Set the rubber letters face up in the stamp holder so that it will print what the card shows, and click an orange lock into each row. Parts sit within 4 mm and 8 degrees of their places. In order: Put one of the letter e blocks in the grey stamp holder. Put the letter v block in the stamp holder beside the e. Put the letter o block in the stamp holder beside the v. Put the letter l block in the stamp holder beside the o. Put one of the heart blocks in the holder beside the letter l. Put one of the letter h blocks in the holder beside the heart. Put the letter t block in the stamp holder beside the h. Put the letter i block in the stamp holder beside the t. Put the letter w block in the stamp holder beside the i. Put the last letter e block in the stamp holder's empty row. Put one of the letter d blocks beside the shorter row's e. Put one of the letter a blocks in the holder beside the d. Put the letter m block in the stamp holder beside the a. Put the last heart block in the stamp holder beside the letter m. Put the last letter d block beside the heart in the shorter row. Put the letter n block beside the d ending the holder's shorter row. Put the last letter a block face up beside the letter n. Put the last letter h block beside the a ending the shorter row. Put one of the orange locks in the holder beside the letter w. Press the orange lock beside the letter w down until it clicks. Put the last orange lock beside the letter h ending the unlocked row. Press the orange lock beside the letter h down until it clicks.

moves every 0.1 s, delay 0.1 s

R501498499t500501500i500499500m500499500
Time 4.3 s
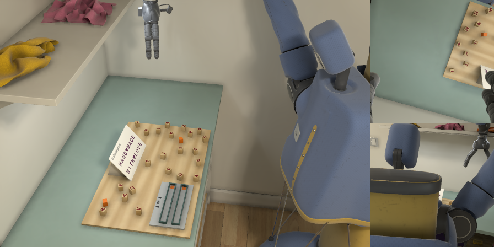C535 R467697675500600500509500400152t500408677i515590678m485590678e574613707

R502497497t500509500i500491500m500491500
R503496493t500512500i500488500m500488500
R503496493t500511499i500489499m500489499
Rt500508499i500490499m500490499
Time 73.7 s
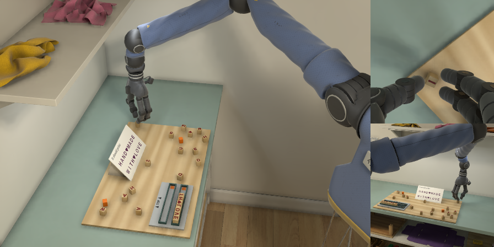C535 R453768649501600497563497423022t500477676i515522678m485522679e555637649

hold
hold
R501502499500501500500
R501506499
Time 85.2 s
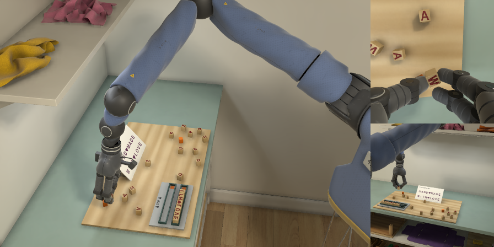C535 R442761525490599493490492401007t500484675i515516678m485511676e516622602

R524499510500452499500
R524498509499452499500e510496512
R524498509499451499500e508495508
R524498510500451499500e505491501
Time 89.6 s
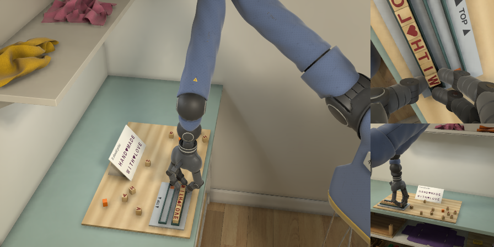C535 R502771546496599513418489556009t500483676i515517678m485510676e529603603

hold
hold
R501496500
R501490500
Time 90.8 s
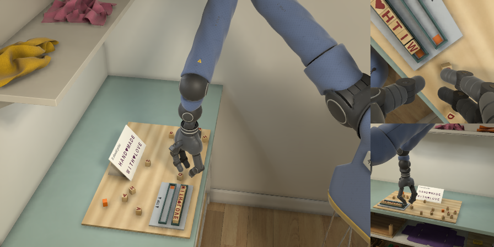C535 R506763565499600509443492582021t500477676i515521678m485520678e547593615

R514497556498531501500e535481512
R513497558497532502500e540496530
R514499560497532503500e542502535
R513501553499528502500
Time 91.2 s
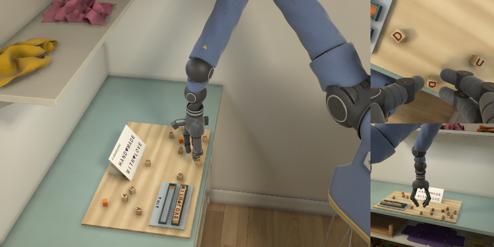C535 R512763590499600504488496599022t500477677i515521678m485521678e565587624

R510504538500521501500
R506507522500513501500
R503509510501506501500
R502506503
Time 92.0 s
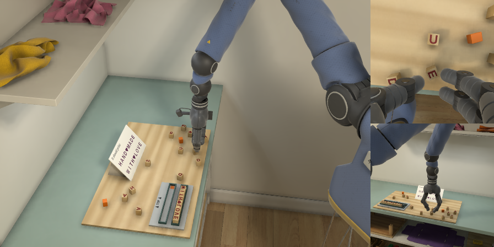C535 R514767602499600503510497599022t500477677i515521678m485521678e570590631

R502503499500499500500
R502507500501498500500
R501510500501498500500
R501511499t500505500i500496500m500496500
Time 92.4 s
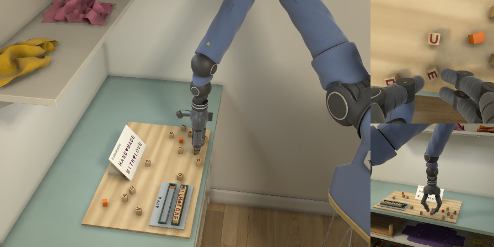C535 R514770602499600504508496600022t500477677i515521678m485521678e568593631

R502509499500499500500m500495500
R501505500t500506500i500496500m500495500
R501501500500500501500t500505500i500496500m500495500
R501499499t500501500i500499500m500496500
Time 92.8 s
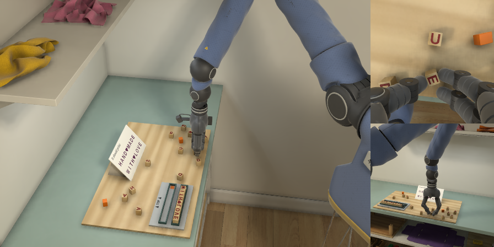C535 R514774602499600504507496600012t500483677i515518678m485516678e566595632

Rt500502498i500498499m500499499
Rt500505497i500496498m500498498
R501498499t500506497i500495498m500498498
R500492496500502500500t500507498i500493498m500497499
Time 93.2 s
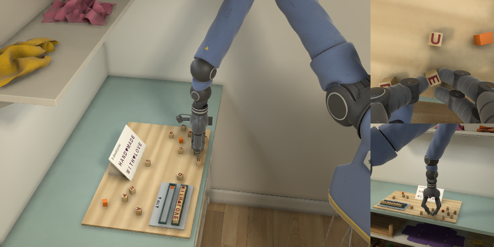C535 R514774602499600504507496600009t500484676i515518678m485513676e566595632

R498484490500506500500
R493474477500515500500i500492497
R489468464501524500500t500506498i500491497m500498500
R485475455501530500500e484505494
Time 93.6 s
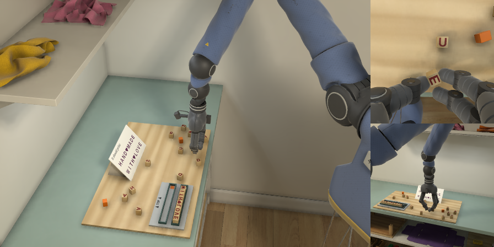C535 R511764593499600505529496596007t500485676i515518678m485511676e566591629

R483487450501534500500e473516495
R483496448501535500500e463518489
R482498447501536500500e459515482
R482498446500537500500e459513477
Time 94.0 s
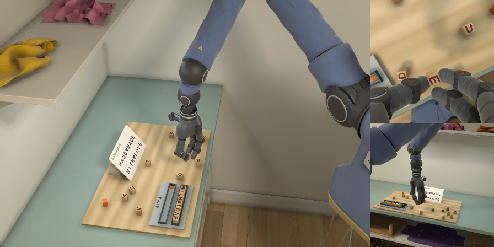C535 R503761570502600507572494569006t500485676i515518678m485510676e552596623

R483499446500537500500e461514476
R483498446500537500500e463519479
R482498446500537500500
R482499445499538500500
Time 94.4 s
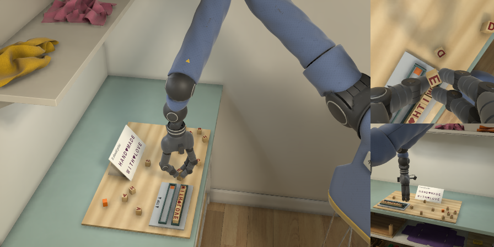C535 R495761547506600506598493520006t500485676i515518678m485510676e535601610

R481499443499539500500
R481498443499539500500
R483499448499535500500
R485500456499530500500i500490497m500499500
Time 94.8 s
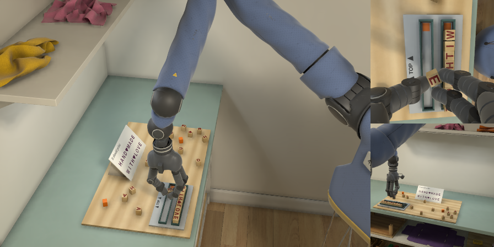C535 R487761523509600502593493464006t500485676i515518678m485510676e522604594

R490507469499521500500
R495515481499512500500
R498516490
R499512494499501501500
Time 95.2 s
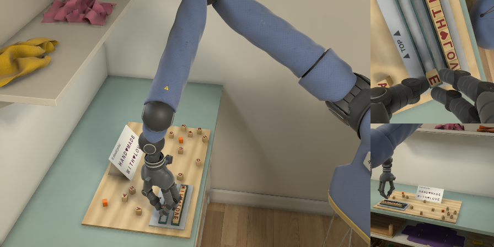C535 R483767513510600500583492445006t500485676i515518678m485509676e515609587

R500506496
hold
hold
hold
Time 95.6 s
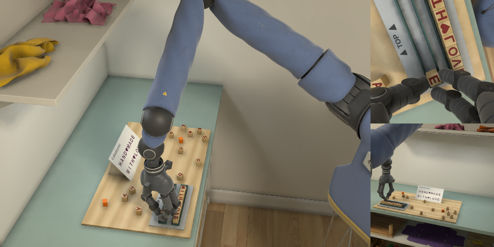C535 R483768512509600500583492445006t500485676i515518678m485509676e514610586

hold
hold
R501498499500501500500
R501499498500504499500
R501501497500505499500i500489496
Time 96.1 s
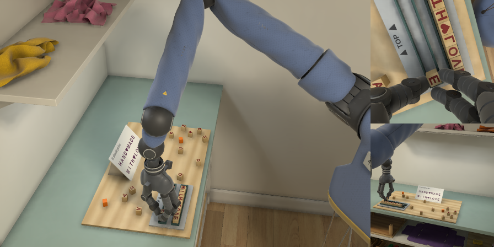C535 R483768512509600499583492444006t500485676i515518678m485509676e514610586

R501502497
R501503496500501500500
R501503496
R501502497
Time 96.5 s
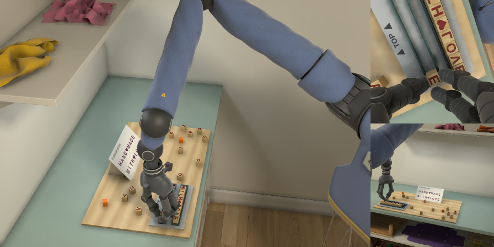C535 R483770510510599499580491441006t500485676i515518678m485509676e513612585

hold
hold
hold
hold
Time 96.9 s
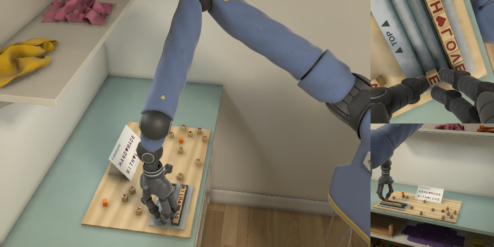C535 R483771510510599499580491441006t500485676i515518678m485509676e513612584

Rt500505499i500491497
Rt500502500i500497499
Rt500499500i500501500m500501500
Rt500498499i500502500m500502500
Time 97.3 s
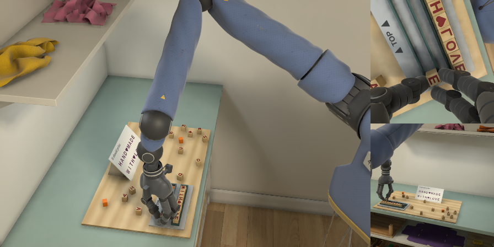C535 R483771510510599499580491441007t500484677i515518678m485509676e513612584

Rt500497499i500503500m500504500
hold
Rt500498500m500504500
Ri500499500m500505501
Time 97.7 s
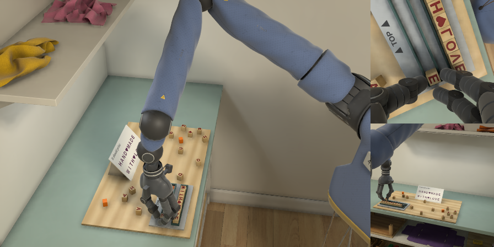C535 R483771510510599499580491441013t500481676i515521678m485513676e513612584

R501498500i500499500
R501493500
R501486500t500496501i500502500m500505501
R502481500i500502500m500505501
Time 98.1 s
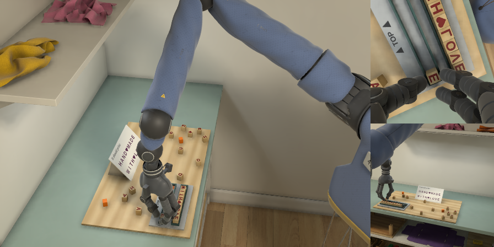C535 R483768510510600499580491441017t500480676i515520678m485517677e514610585

R503481502500498500500
R505486512500492501500t500499500
R508494524500485501500
R513498539500475501500
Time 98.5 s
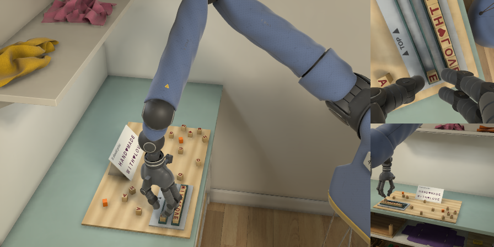C535 R484763516509600500587492451022t500477677i515522678m485521678e519606590

R517499552500466502500
R519498558500463502500
R520498559500463502500
R519499557500464502500
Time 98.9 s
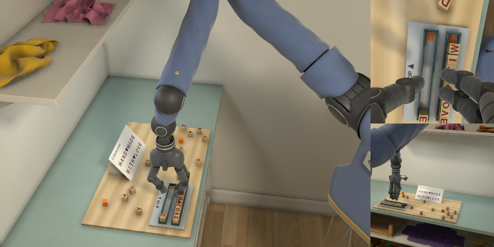C535 R492763540506600502600494502022t500477677i515522678m485521678e531604608

R518499555500465502500
R515501547500469501500e529494526
R512504536501477501500e519493514
R508506522501486501500e509500509
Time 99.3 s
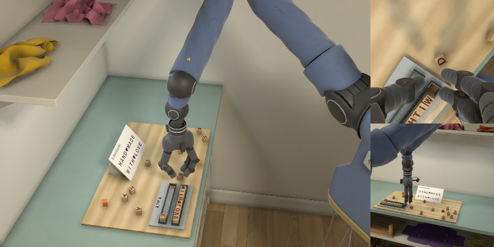C535 R498764560502600502589497545022t500477677i515522678m485521678e544602621

R504508510501493500500
R502507503
hold
hold
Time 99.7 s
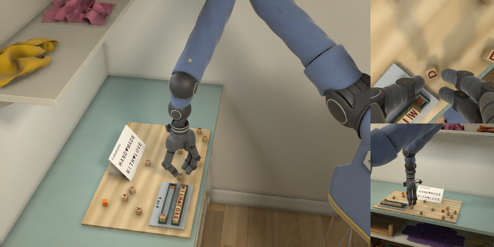C535 R499767563502600503586496551022t500477677i515522678m485521678e544604622

hold
hold
R501503499500497501500
R501507499500494501500
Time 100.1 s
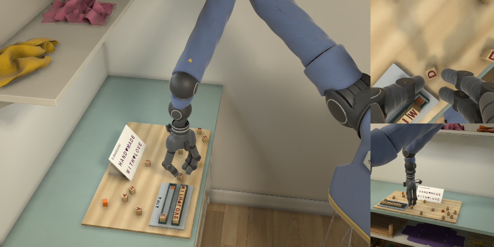C535 R499768563502600503585497552022t500477677i515522678m485521678e544604622

R501510499500495500500
R501511499500497500500t500505500i500495500m500497501
R501509500m500496501
R501505500t500505500i500494500m500495500
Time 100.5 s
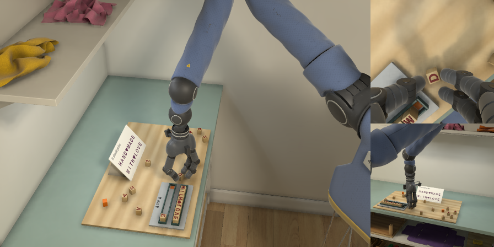C535 R499773563502600503582497557016t500481677i515519678m485519679e541607621

R501501500t500505500i500494500m500494500
Rt500503499i500498499m500498499
Rt500505498i500496498m500497499
hold
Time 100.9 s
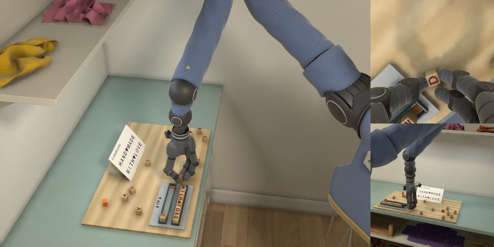C535 R499774563502600503582497557010t500483677i515517679m485514678e540607621

R501497499t500506498i500492498m500496499
R501491496500497500500t500508497i500491497m500495498
R500483492501491500500
R497474483501478500500i500490497m500497499
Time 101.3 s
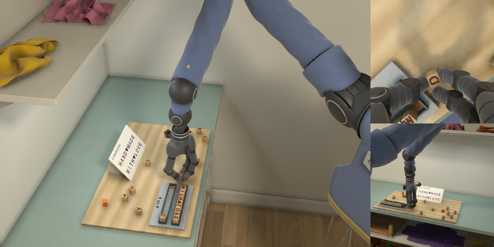C535 R498770561501600504579497562006t500485676i515517679m485510676e541605620

R494470473501465500500
R492479466501456500500e487477463
R491491462502450500500i500490496e479483457
R491498460502447500500e477490457
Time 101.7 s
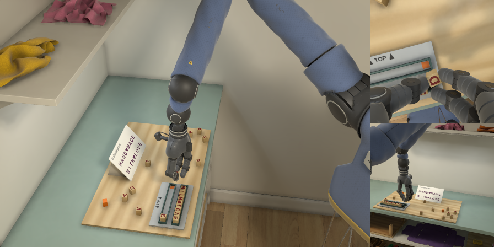C535 R495762548498600506527494596005t500485676i515517679m485508676e536594603

R491499460501446500500e480493461
R491498460500446500500e484494464
R491498461500448501500e486499472
R492499464500452501500e485517500
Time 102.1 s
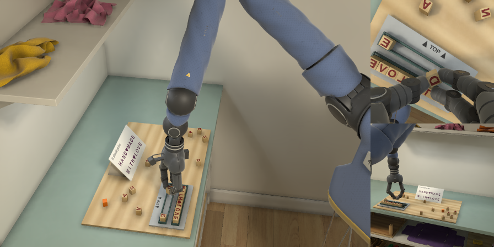C535 R490762530494600505450492586005t500485676i515517679m485508676e529590586

R494500469499459501500e484536525
R496506480499473501500e484539526
R497511488499486501500e486527510
R499512490e488515497
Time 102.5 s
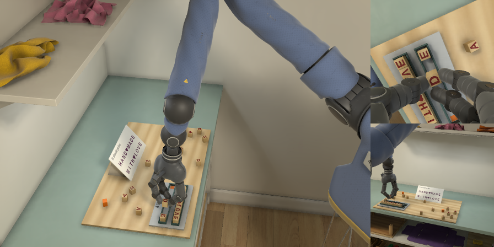C535 R487765521492600502418492556005t500485676i515517679m485508676e522603592

R500510491500498500500e490510494
R501506495
hold
hold
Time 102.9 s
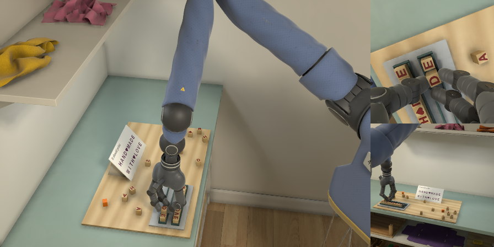C535 R487769518492600502417492555005t500485676i515517679m485508676e519605589

hold
hold
hold
R502499499500502501500
R502500498500504501500
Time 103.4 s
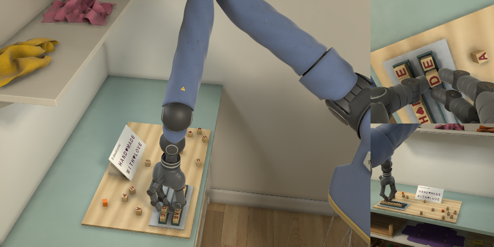C535 R487768518492600501417492555005t500485676i515517679m485508676e519605589

R501501497500504500500
R500502496
R501503496
R501502497
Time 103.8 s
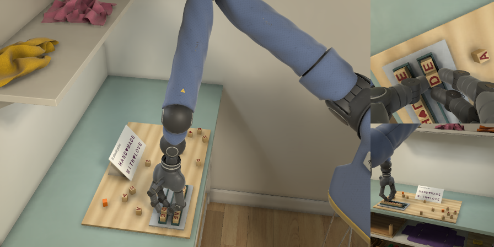C535 R487770517492600502420492559005t500485676i515517679m485508676e518605587

R501501498
hold
hold
Rt500505498
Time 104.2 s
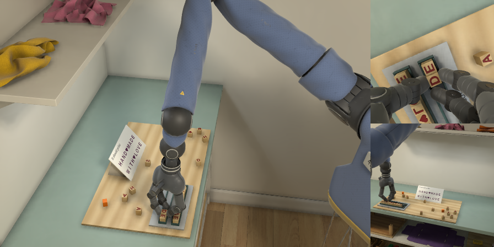C535 R487771517492600502420492559005t500485676i515517679m485508676e517606587

Rt500502499i500496499
Rt500499500i500501500
Rt500498500i500502500m500502500
Rt500496500i500503499m500504500
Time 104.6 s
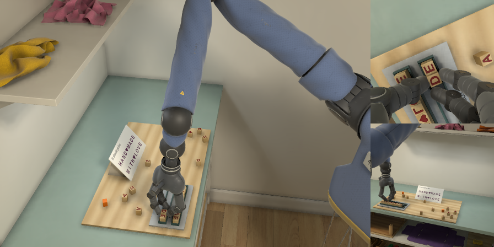C535 R487771517492600502420492559007t500485676i515520679m485509676e517606587

Rm500504500
hold
Rt500496501i500501500
R502498499t500495501
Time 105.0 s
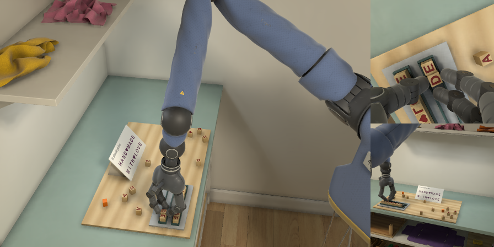C535 R487771517492600502420492559011t500484675i515522678m485512676e518606587

R502493499i500499500
R502487499t500492502i500501501m500504501
R501482500t500492502i500501500m500507501e506500512
R499481501500501500500t500497501m500507502e505509520
